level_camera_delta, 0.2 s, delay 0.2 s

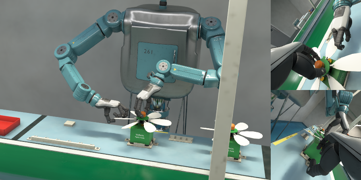R -40 733 1763, 43 90 -9, 88 -44 -17, 22, tips 16 21 107, 17 73 107, 6 44 75. L 66 667 1708, 0 100 -1, 69 1 72, 27, tips 22 -26 124, 24 -70 126, 5 -66 124. Base. Camera 810, 1 31 95, 100 -5 0

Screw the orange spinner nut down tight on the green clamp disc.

R500500500500500500501t500500500i500500500m500500499 L501499499501500499497t494499500i500504499m502498501
